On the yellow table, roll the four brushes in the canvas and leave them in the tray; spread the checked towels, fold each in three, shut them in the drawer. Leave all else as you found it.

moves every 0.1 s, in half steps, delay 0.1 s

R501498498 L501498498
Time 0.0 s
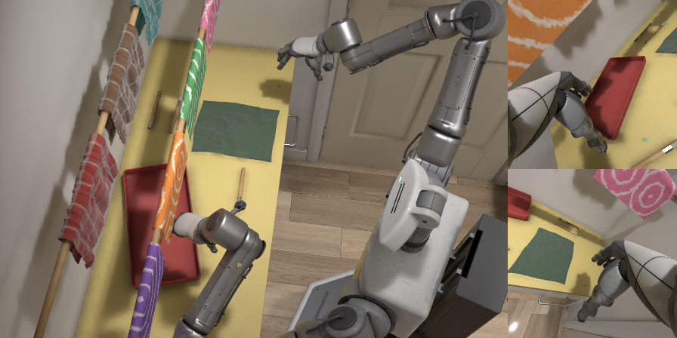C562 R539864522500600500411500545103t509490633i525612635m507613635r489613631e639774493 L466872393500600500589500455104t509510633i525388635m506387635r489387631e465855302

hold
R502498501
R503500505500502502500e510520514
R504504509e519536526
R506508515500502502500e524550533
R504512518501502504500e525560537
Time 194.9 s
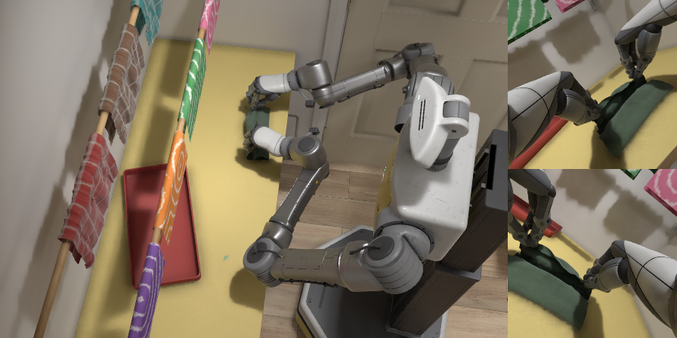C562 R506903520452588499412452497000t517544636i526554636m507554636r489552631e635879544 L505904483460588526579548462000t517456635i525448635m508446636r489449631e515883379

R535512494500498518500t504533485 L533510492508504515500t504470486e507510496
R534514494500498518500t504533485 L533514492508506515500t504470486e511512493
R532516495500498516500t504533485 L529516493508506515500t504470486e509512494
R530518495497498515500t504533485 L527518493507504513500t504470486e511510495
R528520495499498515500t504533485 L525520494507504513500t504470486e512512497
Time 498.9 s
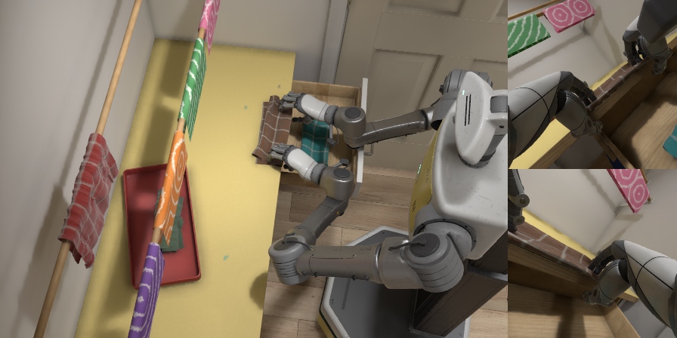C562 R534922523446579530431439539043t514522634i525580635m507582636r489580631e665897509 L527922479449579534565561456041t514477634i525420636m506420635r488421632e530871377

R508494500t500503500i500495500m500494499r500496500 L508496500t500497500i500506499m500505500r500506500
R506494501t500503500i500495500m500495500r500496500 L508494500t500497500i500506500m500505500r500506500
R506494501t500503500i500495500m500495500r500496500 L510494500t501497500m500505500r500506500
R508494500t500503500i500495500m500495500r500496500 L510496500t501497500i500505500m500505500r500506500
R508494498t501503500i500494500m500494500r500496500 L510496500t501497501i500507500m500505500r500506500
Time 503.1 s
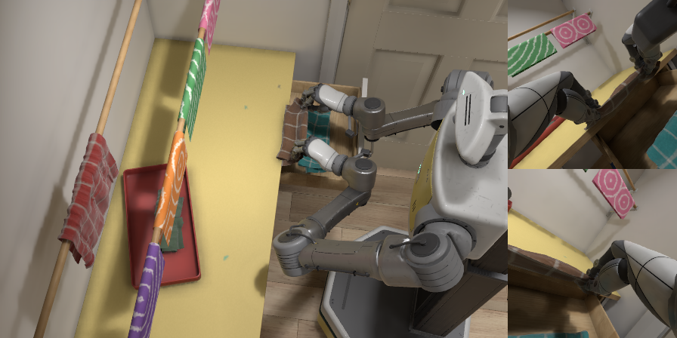C562 R547910524446578530432438538000t517539636i527553635m506557637r489551631e678890514 L542910481448578534565563457000t517458636i527446636m507444637r488449631e533872383

R522490513500500498500t504534485 L524490513499498496500t504465485
R524492521499498496500t504534485 L525492521497498497500t504466485
R524492525497498497500t504534485 L524492525497498497500t504466485
R521492528497498497500t504534485 L521494526497498497500t504466485
R514494525497498495500t504534485 L514496523497498497500t504466485
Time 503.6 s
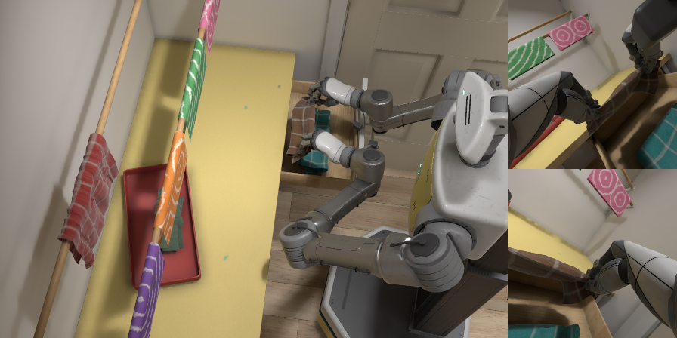C562 R553908529447580528430440539000t517539636i527553635m506557637r489551631e683884517 L547908486449580532567560457000t517458636i527446636m507444637r488449631e537874388

R507498521499500494500t504534485 L509498520497498495500t504466485e509496522
R505502519498500492500t504534485 L504502518498500492500t504466485
R504508518496500493500t504534485 L502506516496500493500t504466485
R502510516496500493500t504534485 L501510514496498493500t504466485e518516506
R501512512497500495500t504534485 L503512512497498495500t504466485e523524501
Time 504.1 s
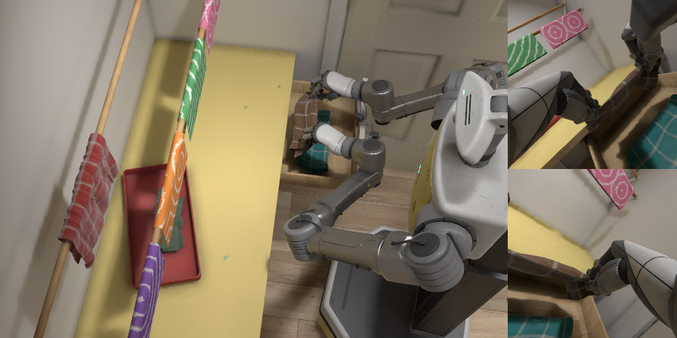C562 R555910535452584525426445540000t517539636i527553635m506557637r489551631e685878524 L549909491453584529571555456000t517458636i527446636m507444637r488449631e540874394

R502514508496500493500t504534485 L501514506497498495500t504466485e522522497
R501514504t504534485 L500516502497500495500t504466485
R498514500499500494500t504534485 L498516499497500495500t504466485
R498518499499500494500t504534485 L497518497497500495500t504466485
R496520499496500493500t504534485 L495520497497500495500t504466485
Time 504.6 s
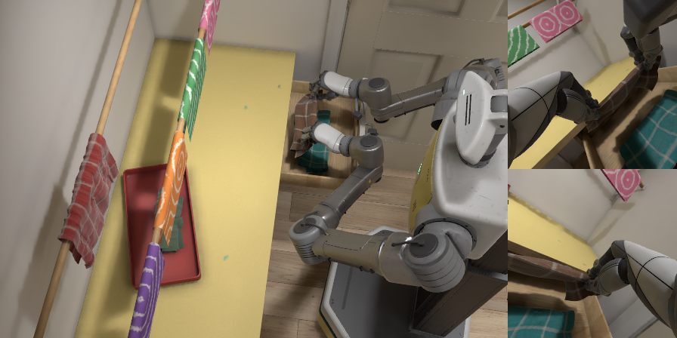C562 R554914536456587523424450541000t517539636i527553635m506557637r489551631e683877527 L549914493457587525574549455000t517458636i527446636m507444637r488449631e544878393

R496522499497500495500t504534485e484498512 L494522499497500495500t504466485
R494520499497500495500t504534485e484500512 L493522498499500494500t504466485
R498512499t504534485e489500507 Lt504466485
R500502498t504534485 L499504496t504466485
Rt504534485 Lt504466485
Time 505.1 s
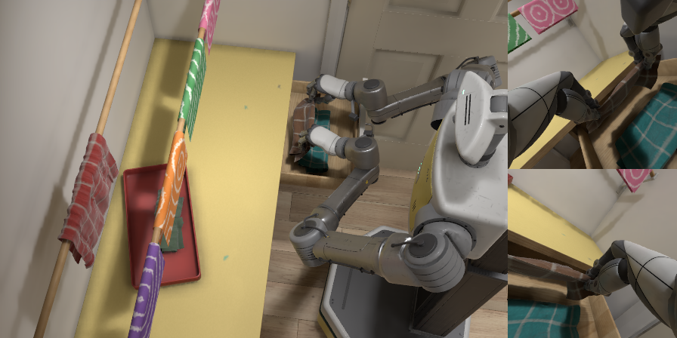C562 R553919536460589521421455542000t517539636i527553635m506557637r489551631e680877529 L548919493461589524576545454000t517458636i527446636m507444637r488449631e544879392

Rt504534485 Lt504466485
Rt504534485 Lt504466485
Rt504534485 Lt504466485
R502500500t504534485 Lt504466485
R502506500500500498500t504534485 L501506498498500499500t504466485
R504514499499500496500t504534485 L503514497497500497500t504466485
R506516501499500496500t504534485 L506518499497500497500t504466485
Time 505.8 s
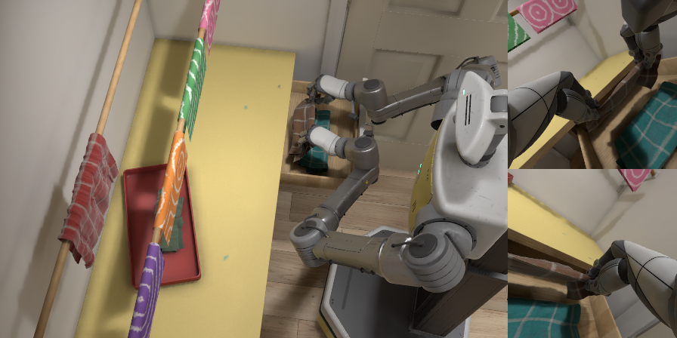C562 R553920537461590521421456542000t517539636i527553635m506557637r489551631e680877529 L548920493462590523577544454000t517458636i527446636m507444637r488449631e545880392

R508518500497500497500t504534485 L508518498497500497500t504466485
R512516497497500495500t504534485 L511516495497500495500t504466485
R514514497496500493500t504534485 L513516495496500493500t504466485
R514512497496500491500t504534485 L516514496496500491500t504466485
R516514498496500491500t504534485 L518514496496500491500t504466485e505502505
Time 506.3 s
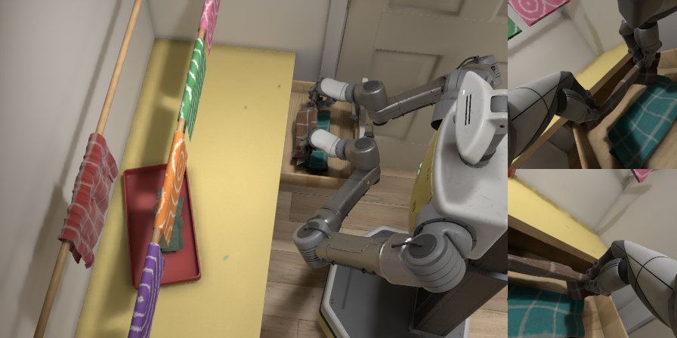C562 R556925536465592518419461544000t517539636i527553635m506557637r489551631e680876529 L550925493466592520579539453000t517458636i527446636m507444637r488449631e547881392

R518514498496500491500t504534485 L518514496494500491500t504466485
R518516498493500489500t504534485 L518516496494500491500t504466485
R518516498493500489500t504534485 L518518496493500489500t504466485
R518518498495500489500t504534485 L518520496493500489500t504466485
R518518498495500489500t504534485 L518520496494500491500t504466485
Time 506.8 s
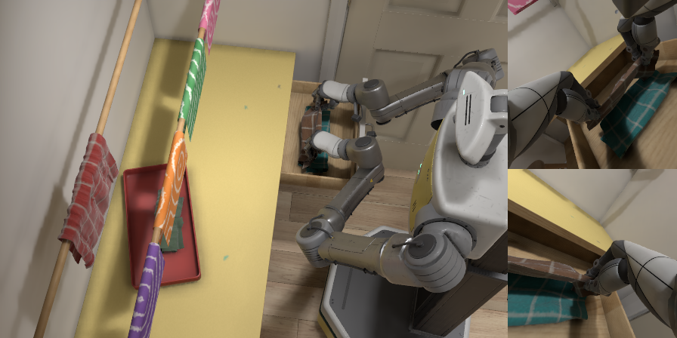C562 R560930536474595514416470545000t517539636i527553635m506557637r489551631e680873532 L555930492475596515582530451000t517458636i527446636m507444637r488449631e549883393

R518520498496500491500t504534485 L518520496496500491500t504466485
R518518498496500491500t504534485 L516520496496500491500t504466485
R516518498496500491500t504534485 L515518494496500491500t504466485
R514516497496500493500t504534485 L515516494496502493500t504466485
R514514497497500495500t504534485e499492506 L514514497497502495500t504466485e503500505
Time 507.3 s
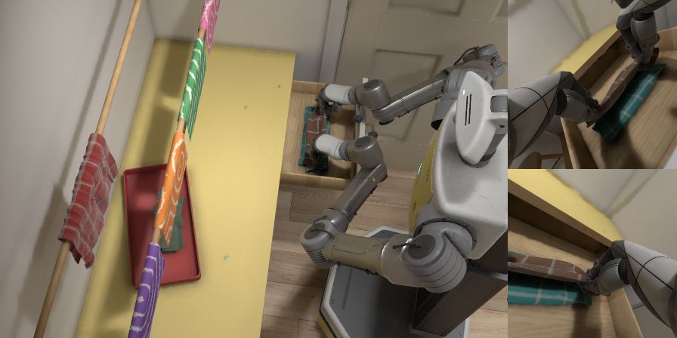C562 R565935535482598510414479546000t517539636i527553635m506557637r489551631e680871534 L559935492482598511584521450000t517458636i527446636m507444637r488449631e552885393

R514512497497500497500t504534485e499492506 L512514497497500497500t504466485
R512512499497500497500t504534485 L512512497497500497500t504466485
R510510500499500496500t504534485 L509512496497500497500t504466485
R508508498499500496500t504534485 L507510496497500497500t504466485
R506504499499500496500t504534485 L505506497t504466485
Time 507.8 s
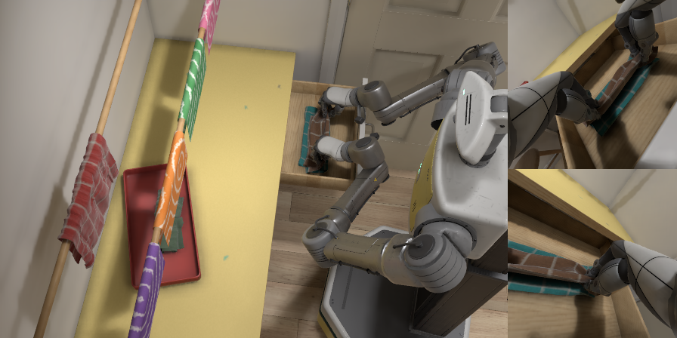C562 R568939535485599508413483547000t517539636i527553635m506557637r489551631e681870535 L562939492486599508584517449000t517457636i527446636m507444637r488449631e554886394

Rt504534485 L503500497500500498500t504466485
Rt504534485 Lt504466485
Rt504534485 Lt504466485
Rt504534485 Lt504466485
Rt504534485 Lt504466485
Rt504534486 Lt504466485
Rt503523491i496493497m500495496r500506501 Lt502477490i496510495m499504496r500494501
Rt500503497i498508500m500509499r500511500 Lt499499497i498493500m499491499r500488501
Rt498489498i500518501m500516499r500522500 Lt498515498i499487499m499485499r500475502
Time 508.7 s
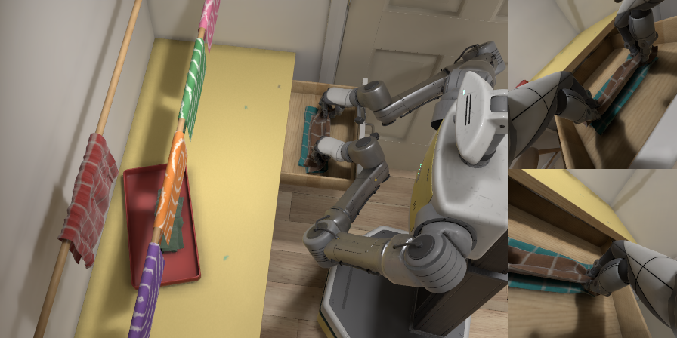C562 R568940535487599507413485547000t517539636i526554635m506557637r489552631e680869536 L563939492487599508585515449000t517457636i527445636m507443637r488447631e554886394

Rt498486499i500520499m500514499r500518500 Lt497518499i499481500m500483499r500481500
R501498498t498485501i500517499m500512500r500512500 L501498498t497518500i499483499r500489499
Rt499494500i499507499m500505500r500505500 Lt499507500i499492500m500495500
Rt500499500 Lt500501500
Ri500499500 Li500502500
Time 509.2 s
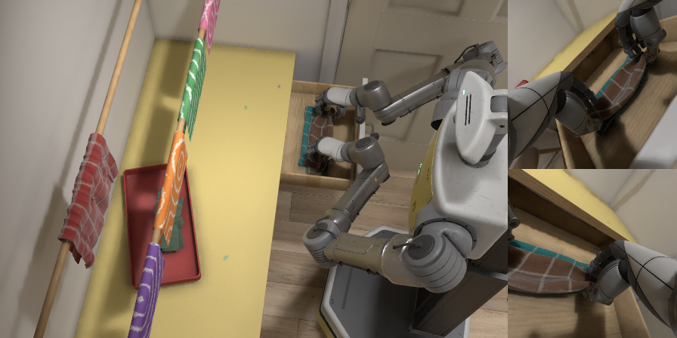C562 R568940535487599507413485547033t515526634i525576635m506575635r489575632e680869536 L563939491487599508585515449034t514475634i525424635m506425635r488425632e554886393

Lm500501500
R503498497 L503498497
L506498499
R505496497 L506498499
R506496499 L506498499
R506496499 L505498497
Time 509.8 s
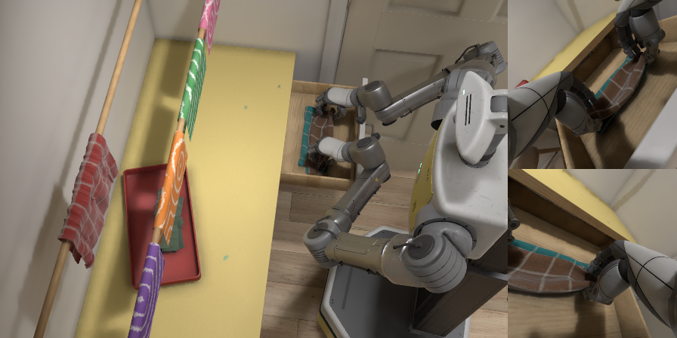C562 R569940535487599507413485547032t515527634i525575635m506575635r489576632e681869535 L563939491487599508585515449032t515474634i525426635m506425635r488425632e555886394

R505498497 L505496497
R505498497 L505496497
R507498496 L506498499
R508496498 L508498498
R508496498500500498500 L508496498500500498500
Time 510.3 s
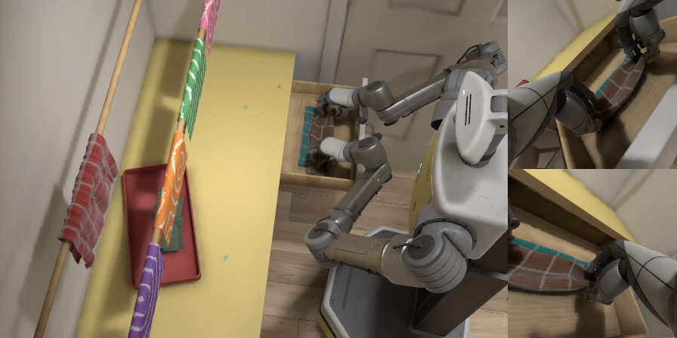C562 R570939535487599507413485547032t515527634i525575635m506575635r489576632e682869535 L565939491487599508585515449032t515474634i525426635m506426635r488425632e555887394

R508494498 L510496498
R510494498 L509496496
R510494498 L509494496
R509488496 L507488496
R507482496500500502500 L508480498500500502500
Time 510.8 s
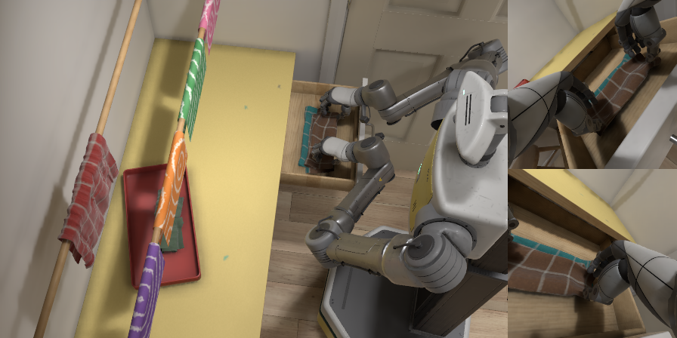C562 R572938535487599507413486547032t515527634i525575635m506575635r489576632e683867535 L567938491488599508585515449032t515474634i525426635m506426635r488425632e556887394

R506474499501500504500 L508472498503500503500e496492507
R504466499503500505500 L506468499503500505500
R503462497506500509500 L501464498504500509500
R501458496507500513500 L500458498507500513500
R495454497508500517500e521500485 L497454497510500516500
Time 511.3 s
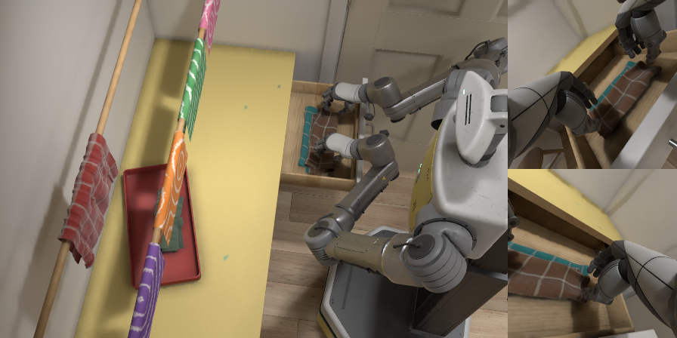C562 R573931534482598510414480546032t515527634i525575635m506575635r489576632e687864535 L567931491483598510584520449032t515474634i525426635m506426635r488425632e555886395

R493452498508500517500e517502486 L493452498510500516500
R489452498510500516500e515506484 L489452498510500516500
R490454500510500516500e514508482 L489454498510500514500
R489458498508500517500 L489458498508500515500
R489462498508500517500 L489462498508500517500e486484510
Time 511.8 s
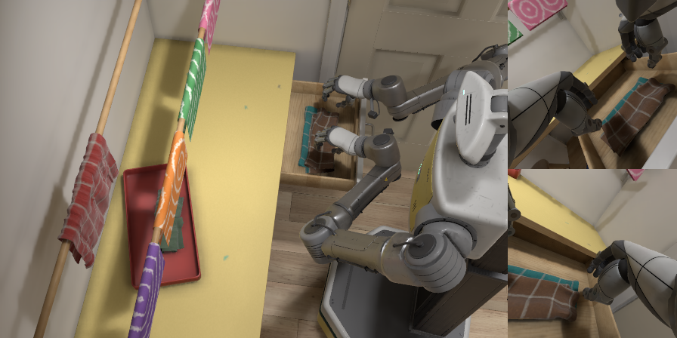C562 R570919535469593517418464544032t515527634i525575635m506575635r489576632e692865531 L565919491470593519580536452032t515474634i525426635m506426635r488425632e552883395

R487464499508500517500 L487464499510500516500e485486508
R485466499510500516500 L485466499510500514500e496498499
R483468498510500516500 L484468500510500514500e504508491
R484470500508500515500 L484472500510500514500e502504493
R489482498504500509500 L489482498507500511500
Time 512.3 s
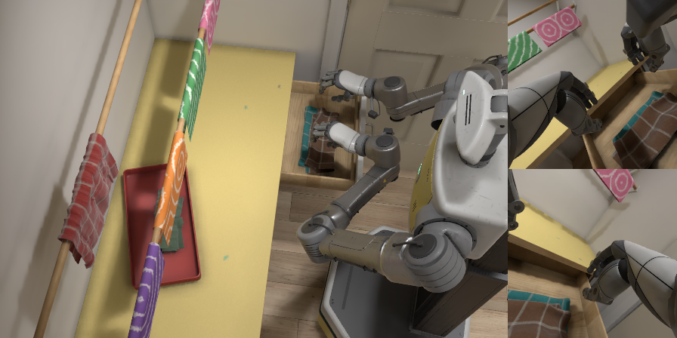C562 R566910535456586524424450541032t515527634i525575635m506575635r489576632e694870525 L560910492458587526574550455032t515474634i525426635m506426635r488425632e550882395

hold
hold
hold
R489488486503500505500t499496500i500504500m500504500r500504500 L489490486501498504500t499504500i500496500m500495500r500496500e501510485
R471476474505500511500t499494500i500506500m500506500r500506500 L473480472504498509500t499506500i500494500m500494500r500494500e496516466
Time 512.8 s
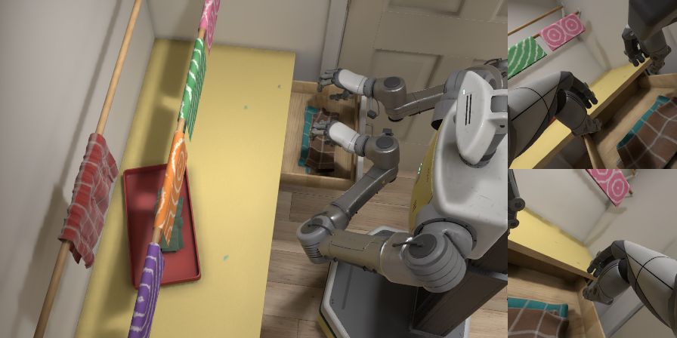C562 R564909535453585525425447540032t515527634i525575635m506575635r489576632e694872523 L559908492454585528572553456032t515474634i525426635m506425635r488425632e549882395

R452466456508498517500m500505500 L454468455510498514500
R439458445510498518500e452558472 L442460446513498520500
R434456440511498522500e443562468 L434456440513496521500
R434456440511498522500 L434456438511496522500
R434458438511496522500 L434458438511496522500e466496428
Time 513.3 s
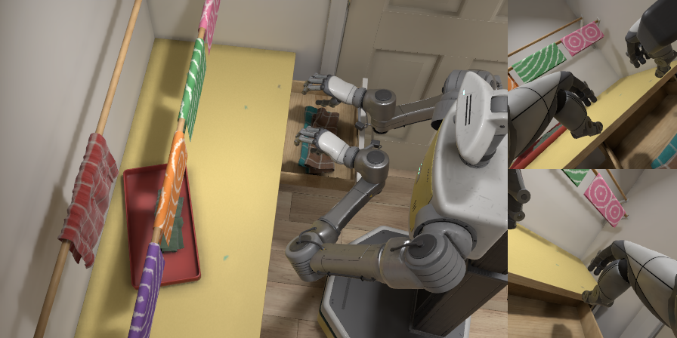C562 R550899523440574531435433535043t514521634i525581635m506581635r489582632e684884516 L545899479442574533564567463044t514479634i525420635m506420635r488419632e542881383

R434456438512496524500 L434460438511496522500e472496425
R434458438512498524500 L435462435513496521500e466484426
R433460436511498522500 L435462435514496523500e459470432
R433464436511496520500 L434464438509496522500e461466433
R433464436511496520500 L434464438508496523500e463462433
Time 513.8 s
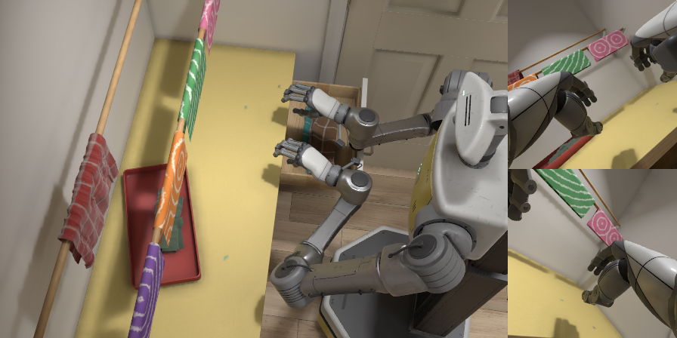C562 R532888508427557537449418526043t514521634i525581635m506581635r489582632e666899505 L527888464428558539551582473044t514479634i525420635m506420635r488419632e532877364

R434464438511496520500 L435466435507496521500e466458434
R433466436510496518500 L435466433507496521500e470456433
R433466434510496518500 L435466433507496521500e474456432
R433466434510496518500 L435468435507496521500e478456435
R433468436510496518500 L435468435505494521500e481456437
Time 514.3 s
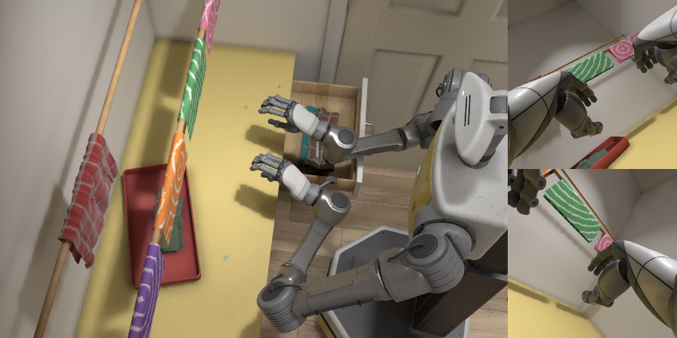C562 R513879491418540540463409516043t514521634i525581635m506581635r489582632e645906497 L509879447418541539536591479044t514479634i525420635m506420635r488419632e524866346

R431468436510496518500 L433466434505494521500e485454438
R433468434510496518500 L435468433505496519500e489456439
R433468434510496518500 L435470433507496519500e492456442
R433470434512496516500 L435470433507496521500e495458446
R433472434510496516500e399476499 L435470433507494521500e496458450
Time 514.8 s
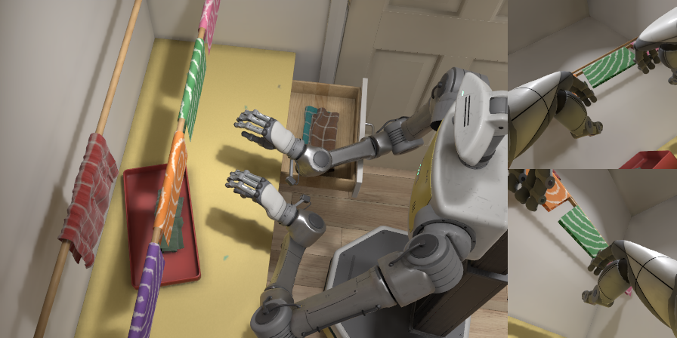C562 R495870474412522541478403506043t514521634i525581635m506581635r489582632e622906492 L491870430410524538519597485044t514479634i525420635m506420635r488419632e520855330

R432474432510496518500e393468507 L434472431505494521500e499462453
R433474434510496518500e396466496 L434472431505496521500e502464456
R433474434512498516500 L434474431505496521500e503468462
R435474435512498516500 L439474434507496519500e503470468
R446480447509496512500 L450478446506496515500
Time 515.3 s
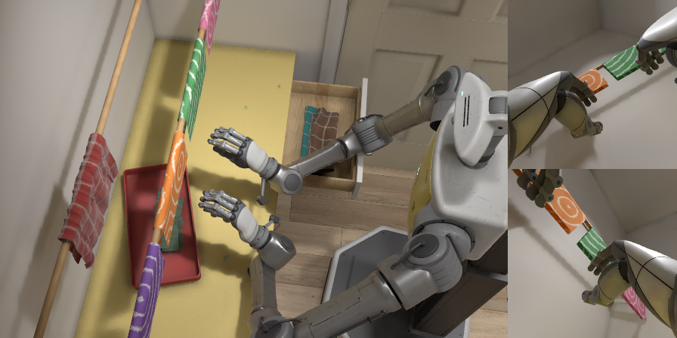C562 R477863457409504541493400495043t514521634i525581635m506581635r489582632e597899489 L473863412406504535501600491044t514479634i525420635m506420635r488419632e520844317

R462486462506496509500 L464484461503496512500
R483492481 L483490481
R497494495
hold
hold
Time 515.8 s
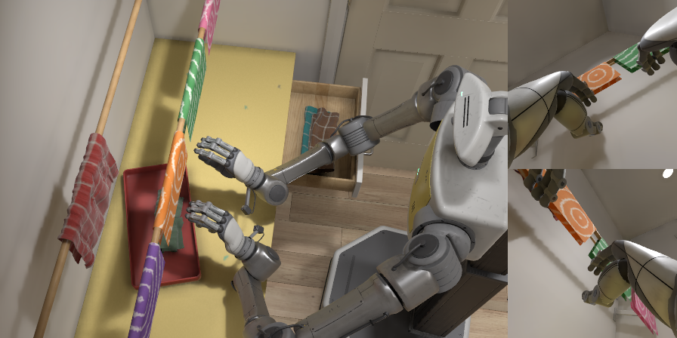C562 R469860449408497539499400491043t514521634i525581635m506581635r489582632e585894485 L467860405406497533494600492044t514479634i525420635m506420635r488419632e521841313

hold
L502500500500500502500
R503500505
hold
R503498505
hold
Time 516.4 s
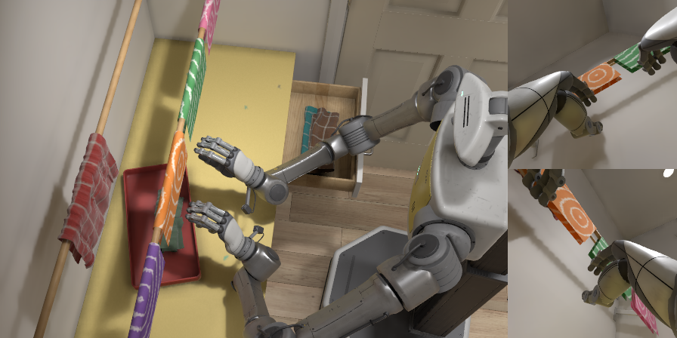C562 R469860450408497539499400491043t514521634i525581635m506581635r489582632e586894485 L466860404406496533494600493044t514479634i525420635m506420635r488419632e521841313

hold
hold
Le505512497
L503496503e523536484
Le539558474
Le547568474
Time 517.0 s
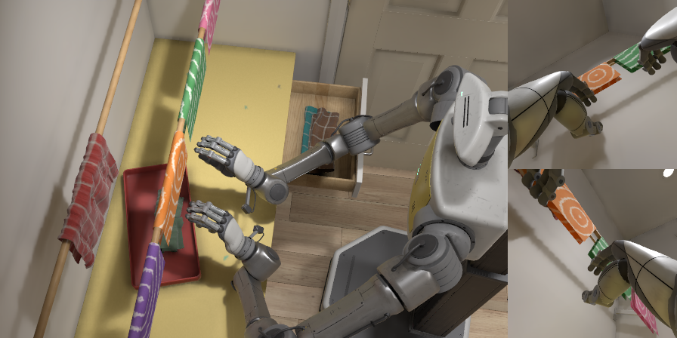C562 R469860450408497539499400491043t514521634i525581635m506581635r489582632e586894485 L466860405406497533494600493044t514479634i525420635m506420635r488419632e523844312

Le549570480
Le550570486
Le553572491
Le555572497
Le556570503
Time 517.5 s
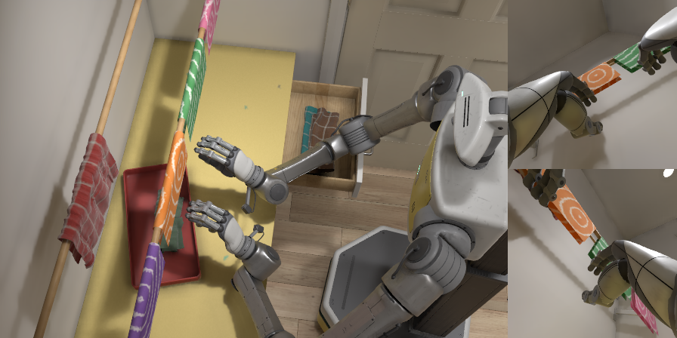C562 R469860450408497539499400491043t514521634i525581635m506581635r489582632e586894485 L466860405406497533494600493044t514479634i525420635m506420635r488419632e536862307

Le558570509
Le557568515
Le558566521
Le554560526
hold
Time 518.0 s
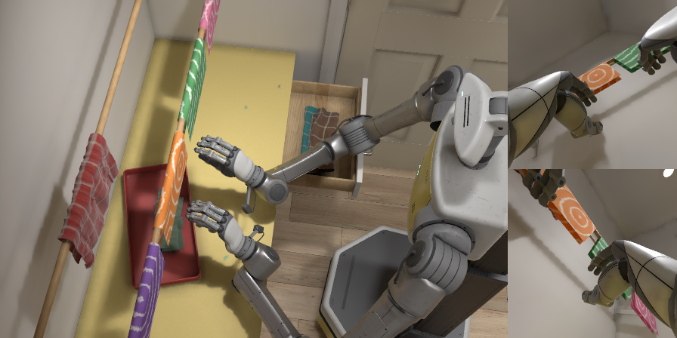C562 R469860450408497539499400491043t514521634i525581635m506581635r489582632e586894485 L466860405406497533494600492044t514479634i525420635m506420635r488419632e551880309

hold
L502498501
hold
hold
hold
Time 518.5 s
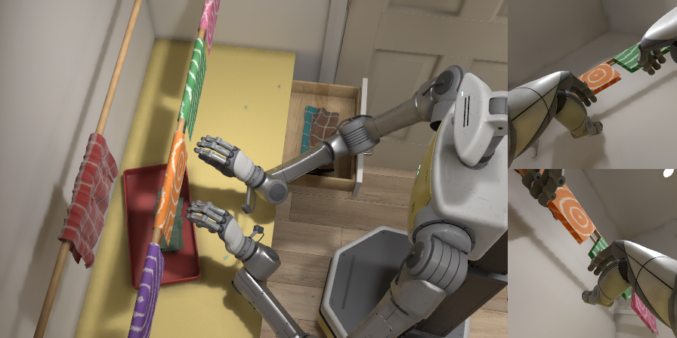C562 R469860450408497539499400491043t514521634i525581635m506581635r489582632e585894485 L466860404406496533494600493044t514479634i525420635m506420635r488419632e555884311

Re509510479
Re520518462
Re521518460
hold
hold
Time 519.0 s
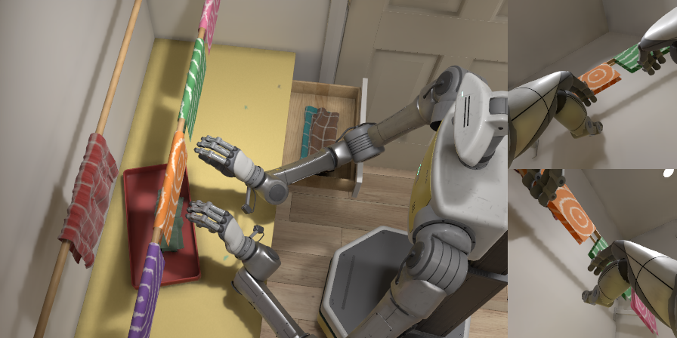C562 R469860450408498539499400491043t514521634i525581635m506581635r489582632e589897480 L467860404406496533494600493044t514479634i525420635m506420635r488419632e555884311

hold
hold
B502506499
B505516498
B508528496
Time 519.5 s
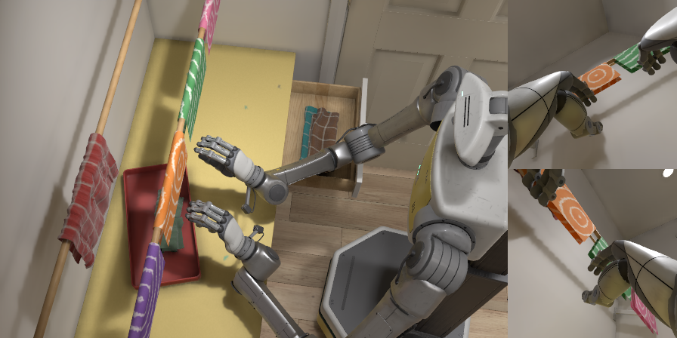C562 R469860450408497539499400491043t514521634i525581635m506581635r489582632e589897478 L466860404406496533493599492044t514479634i525420635m506420635r488419632e555884310

B512539495
B515549493
B517556492
B519561491
B520564491
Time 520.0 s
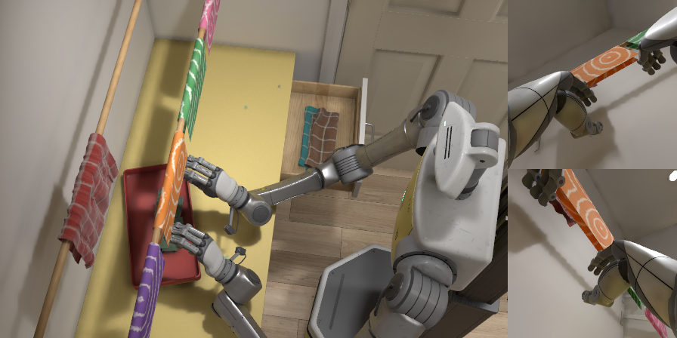C562 R456860432409497541499400491043t514521634i525581635m506581635r489582632e579897461 L452860387407496535494600493044t514479634i525420635m506420635r488419632e541884294

B520565491
B519564491
B519560491
B517554492
B514546494
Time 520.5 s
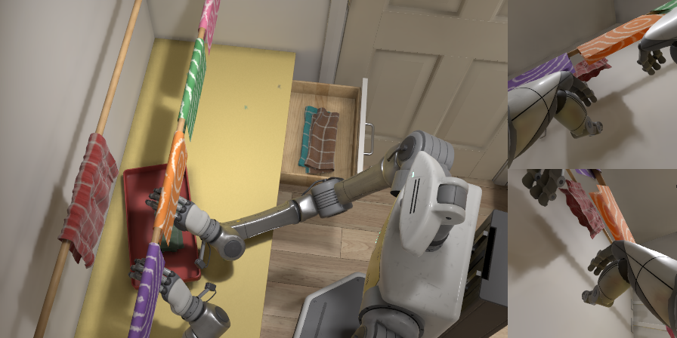C562 R439860409410497544498400491043t514521634i525581635m506581635r489582632e562897434 L433860364408496539493600493044t514479634i525420635m506420635r488419632e519884268

B511537495
L507496502500500500500 B508526496
L505496503 B505515498
hold
hold
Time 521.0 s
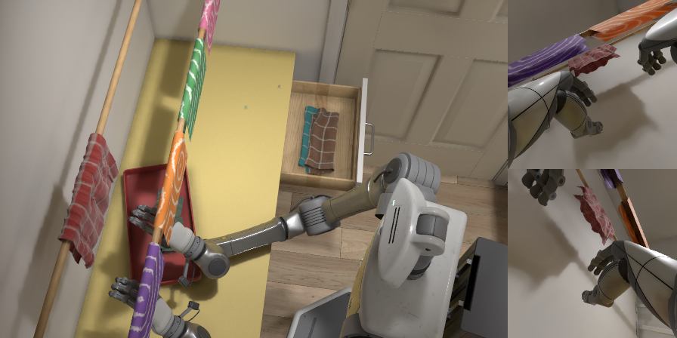C562 R430860399411497546498400491043t514521634i525581635m506581635r489582632e553897420 L424860354408497540493600493044t514479634i525420635m506420635r488419632e507884255

hold
R501498498500500502500
hold
hold
hold
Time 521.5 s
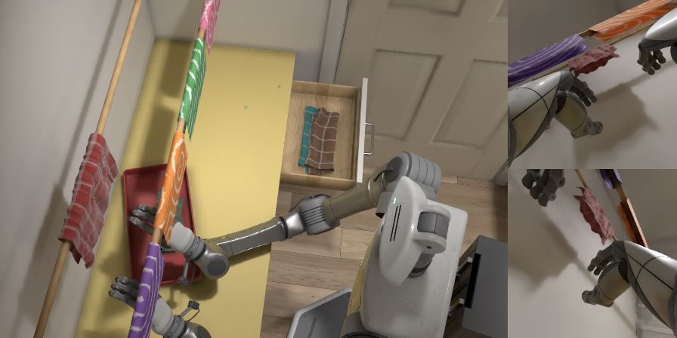C562 R430860399411497546499400491043t514521634i525581635m506581635r489582632e552897420 L424860354408497540493600493044t514479634i525420635m506420635r488419632e506884255

hold
R490490500501500504500 L492490502501500504500
R475480500504498507500 L478480501504500507500
R461470499507498513500 L463470501505500513500
R457464502510498516500 L459466502506500517500
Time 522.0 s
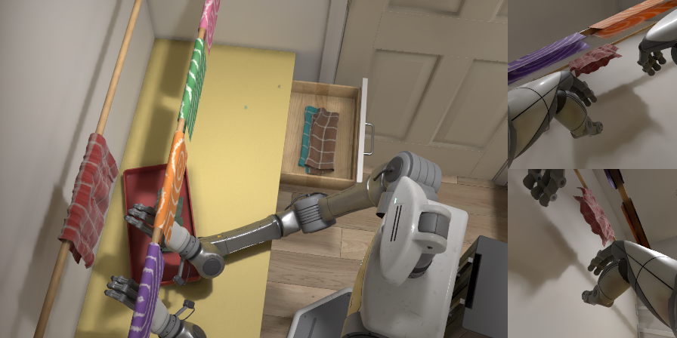C562 R427858399411493545503401489043t514521634i525581635m506581635r489582632e549895421 L421857354409493540490599495044t514479634i525420635m506420635r488419632e504883256

R464458503510498518500 L464462503507502519500
R474458502511498520500 L474460504509502520500
R484460504511498522500 L484460504509502522500
R487462505512498524500 L488462503509502522500
R489462505512496524500 L488464503510502524500
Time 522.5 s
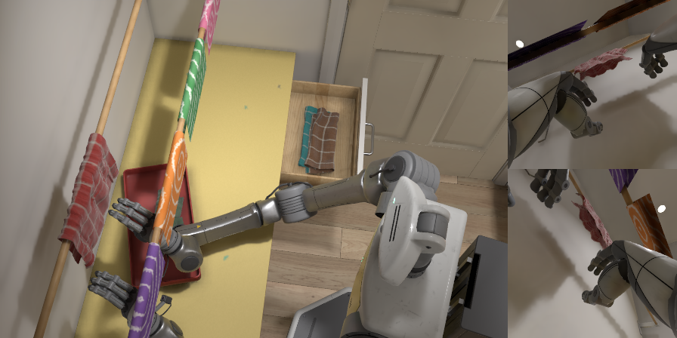C562 R419847399414472542521404480043t514521634i525581635m506581635r489582632e535885424 L413847355412473540472596503044t514479634i525420635m506420635r488419632e495878261

R492462502512496524500 L490466502510502524500
R497462503512496524500 L497464503510502524500
R501462504509492522500 L500462502510500524500
R503462503509490522500 L500462502510500524500
R503462503509490522500e463452507 L500460502509500522500
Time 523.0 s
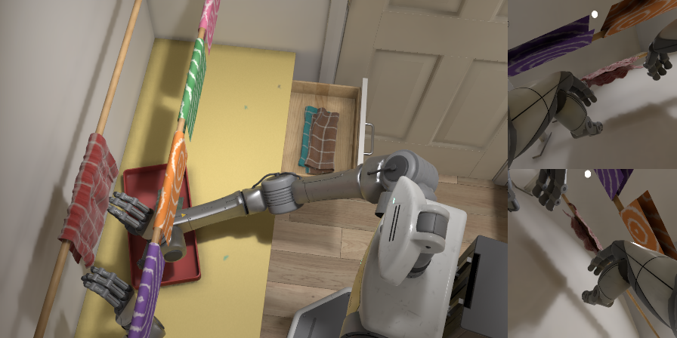C562 R417837400420451534542413472043t514521634i525581635m506581635r489582632e526875427 L412838355421451538452587511044t514479634i525420635m506420635r488419632e488873268

R503462503509490522500 L502460501509500522500
R503462505509490522500 L502462501510500524500
R507462504509488522500 L505460503510500524500
R509462504509488522500 L507460502509500522500
R509468502507492519500 L508466500509500519500
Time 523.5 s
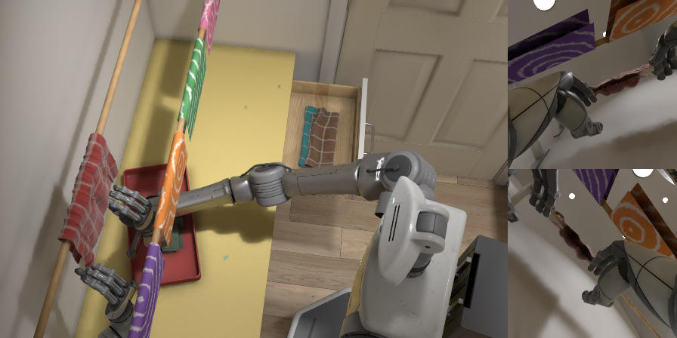C562 R418827400429432521561427470043t514521634i525581635m506581635r489582632e518864428 L412828355434433533435573519044t514479634i525420635m506420635r488419632e482869276

R508476500506494515500 L508474500506500515500
R508486500 L506486501
hold
hold
hold
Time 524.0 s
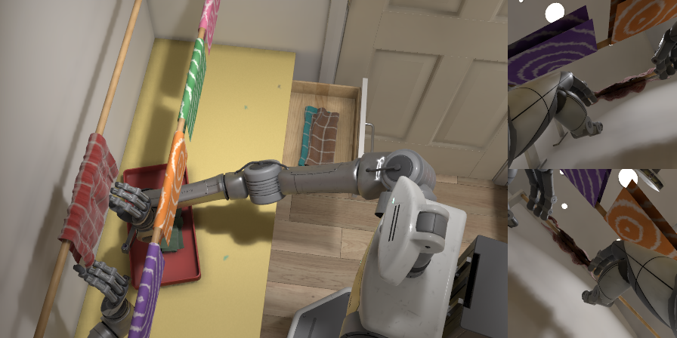C562 R419823399435426516568433470043t514521634i525581635m506581635r489582632e514858427 L413823355440426530429567521044t514479634i525420635m506420635r488419632e479866279

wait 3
R504496501 L505496503
L505496505
hold
R507496502
hold
